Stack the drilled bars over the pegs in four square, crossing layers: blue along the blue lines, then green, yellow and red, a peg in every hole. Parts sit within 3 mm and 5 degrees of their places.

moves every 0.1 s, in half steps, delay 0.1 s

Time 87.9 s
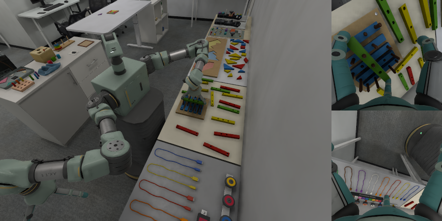C549 R387657284500600500550500587142t500392627i596555629m404555629e452613304 L540690447516589543531454583142t500580646i580459642m420460642e549623488

L499518503
hold
hold
hold
hold
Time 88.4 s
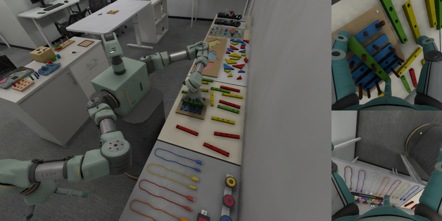C549 R387657284500600500550500587142t500392627i596555629m404555629e452613304 L540691447516589543531454583142t500580646i581460642m420460642e549625488

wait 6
L499498503i485505506m514505506
L500498504t500504498i489503504m510502504
Lt500513494i499497499m501497499
L500498504t500519489i507492493m494490493
L498498505t500516490i508491492m492492493
L498496505i507491493m493492493
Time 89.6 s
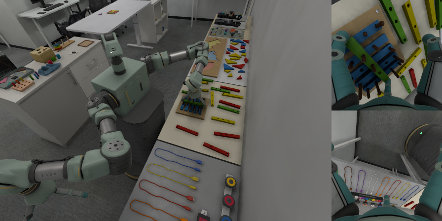C549 R387657284500600500549500587142t500392627i596555629m404555629e452613304 L540691448516589543531454583142t500595638i584456638m417454638e549625489

L500482504i503495497m497496497
L499464503i500498499m500498499
L499440503
L498426508498500501500
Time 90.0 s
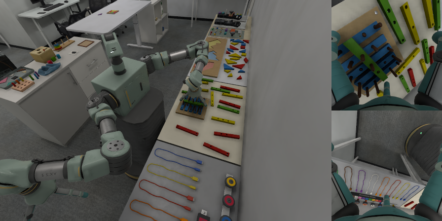C549 R387657284500600500549500587142t500392627i596555629m404555629e452613304 L540686448516589543531454583142t500601634i588449634m412449634e548621490

L496430530497498502500
L495448556495496503500
L494474588490494503500
L493496610489494504500
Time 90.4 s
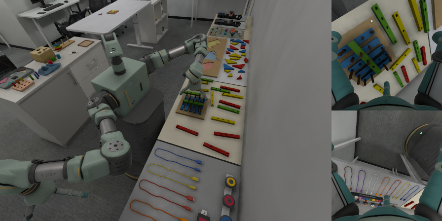C549 R387657284500600500549500587142t500392627i596555629m404555629e452613304 L540676454514590541531456585142t500601634i587450634m413449634e544615502

L491518611489494504500
L491532594490494503500
L493534566494496501500
L495528540
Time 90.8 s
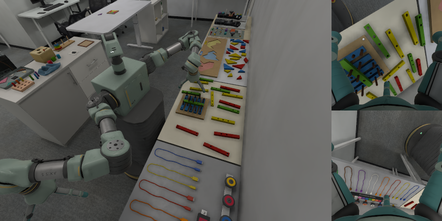C549 R387657284500600500550500587142t500392627i596555629m404555629e452613304 L538680473511593535528464589142t500601634i587450634m413449634e535622524

L496516518
L498506508500500500500
hold
hold
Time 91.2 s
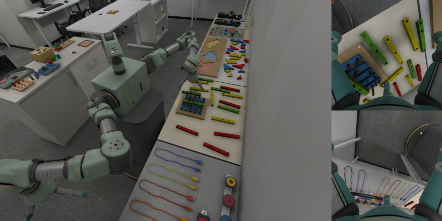C549 R388657284500600500550500587142t500392627i596555629m404555629e452613304 L538683476511593534528464589142t500601634i587450634m413449634e533624527

hold
L503506510
L507518521
L511540533
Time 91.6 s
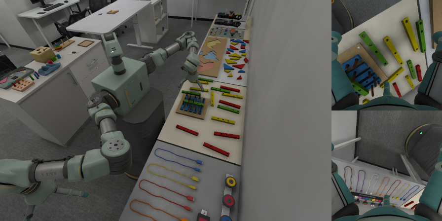C549 R387657284500600500549500587142t500392627i596555629m404555629e452613304 L539685478511593534528464589142t500601634i587450634m413449634e532625528

L511558535
L509566527
L503562514
L500546504
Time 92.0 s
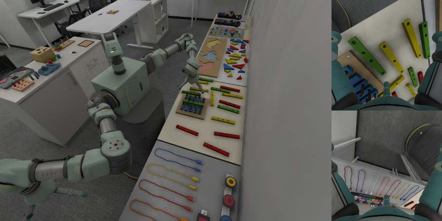C549 R387657284500600500550500587142t500392627i596555629m404555629e452613304 L541696483510593534528464589142t500601634i587450634m413449634e530631532

L498530501
L498514501
hold
hold
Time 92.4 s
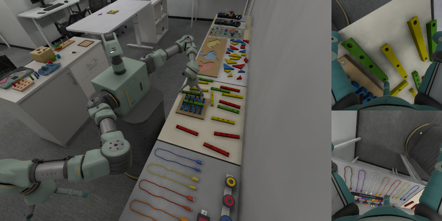C549 R388657284500600500549500587142t500392627i596555629m404555629e452613304 L541700483511593534528464589142t500601634i587450634m413449634e531633532

hold
Lt500493506i492504507m508505507
L499498498t500489508i489506509m511506509
L498498497t500489508i489506509m511506509
Lt500489507i497502502m502501502
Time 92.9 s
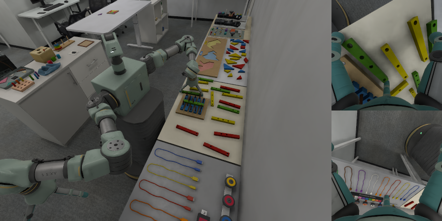C549 R387657284500600500550500587142t500392627i596555629m404555629e452613304 L541700483511593534528464589142t500593640i582453639m418453639e531633532

L497498499t500491505i500499499m500499499
L497498499t500491504
Lt500501499i495502502m507502503
Li490505506m511506506
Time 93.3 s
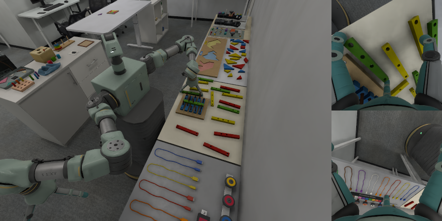C549 R388657284500600500550500587142t500392627i596555629m404555629e452613304 L540700482511593534528465589142t500581646i583453639m418453639e531633531

Lt500500499i486507507m515508508
Lt500496501i485507508m516508508
Li485506507
hold
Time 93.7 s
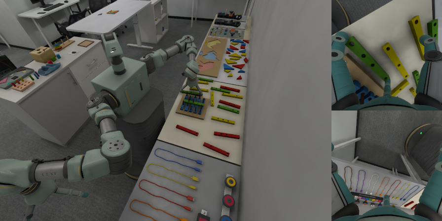C549 R387657284500600500549500587142t500392627i596555629m404555629e452613304 L540700482511593534528464589142t500582645i581458641m420459642e531633531

hold
L498488501
L498474501
L500446500500502500500
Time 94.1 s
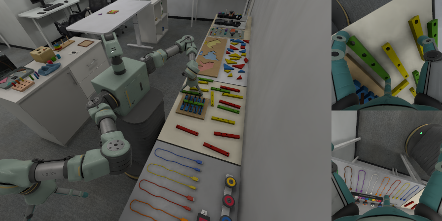C549 R388657284500600500550500587142t500392627i596555629m404555629e452613304 L540699482511593534528464589142t500580646i581458641m420459642e531632531

L503422498500508500500
L506412494500520500500e495454498
L511422491500532500500m515503506
L514440488500540500500
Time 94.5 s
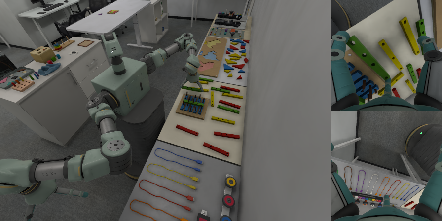C549 R388657284500600500550500587142t500392627i596555629m404555629e452613304 L541686481513594533535465587142t500580646i581459641m420459642e529625532

L515456487500542500500
L514468485500544500500
L514474485500544500500
L514480483500544500500
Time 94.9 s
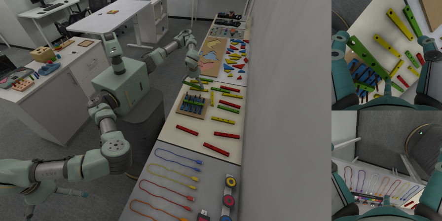C549 R388657284500600500550500587142t500392627i596555629m404555629e452613304 L545678478521594528557465574142t500580646i581459641m420460642e529622532

L514484483499544498500
L513488481499544498500
L510490481500544500500
L510492481500546500500
